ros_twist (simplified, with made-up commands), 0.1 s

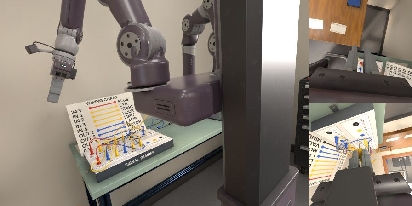R 339 -76 985, 14 69 -71, -98 18 -2, 11. L 303 406 1178, 0 43 -90, 100 0 0, 18. Base. Camera -329 429 1240, 81 -54 -22, -57 -81 -12

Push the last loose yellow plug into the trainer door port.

right_twist: {linear: {x: 0.002, y: 0.004, z: -0.025}, angular: {x: 0.10, y: 0.01, z: 0.02}}
right_gripper: {position: 0.000}
left_twist: {linear: {x: 0.000, y: 0.000, z: 0.000}, angular: {x: 0.00, y: 0.00, z: 0.00}}
left_gripper: {position: 0.018}
cmd_vel: {linear: {x: 0.000, y: 0.000}, angular: {z: 0.00}}
